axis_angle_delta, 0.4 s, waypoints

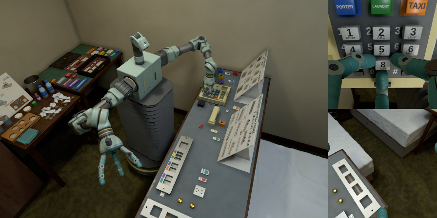R 485 -683 437, 76 -43 -49, -64 -63 -44, 142, tips 0 -82 147, 71 41 147, -71 41 147. L 394 344 46, 0 0 -100, 63 -78 -1, 20, tips 0 22 146, 16 -9 145, -11 -7 143. Base. Camera 876 -893 1182, -42 56 -71, 83 56 -6

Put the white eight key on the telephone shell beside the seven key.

right position: 0.0 0.0 0.0; rotation: -0.98 -0.17 -0.05 0.1; thumb: 0.0 0.0 0.0; middle: 0.0 0.0 0.0
left position: 0.0 0.0 1.5; rotation: -0.85 -0.08 0.52 0.1; gripper: 2.4; thumb: 0.0 0.0 0.0; index: 0.6 -0.3 0.2; middle: 0.0 0.0 0.0
base: 0.0 0.0 0.0
